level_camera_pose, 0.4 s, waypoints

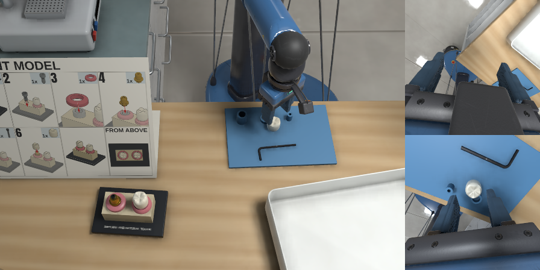R 166 966 630, 0 100 0, -79 0 -62, 48. L 600 772 552, 0 100 0, -83 0 -56, 94. Base. Camera 1039, -1 86 51, 100 1 0
R542742407500600500421500438048 L650693388500600500417500444094 B500500500

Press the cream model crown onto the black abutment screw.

R541745407500600500425500434048
